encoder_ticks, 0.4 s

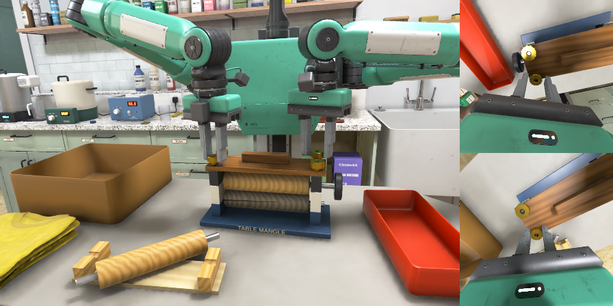R joints 121 30 -118 106 -66 73 90, 541 -115 149, -2 0 -100, 41 91 -1, 25. L joints 96 33 -86 111 -82 95 -131, 510 91 150, -1 0 -100, -49 -87 0, 35. Torso joints 607. Base. Camera 1138 32 334, -94 -18 -29, -17 98 -5
3422,2386,706,3256,1297,2883,3077,25,3146,2419,1065,3308,1113,3125,560,35,607,0,0,2048

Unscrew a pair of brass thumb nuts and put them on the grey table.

3367,2408,778,3254,1249,2931,2464,21,3142,2419,1070,3307,1111,3131,249,23,606,0,0,2048
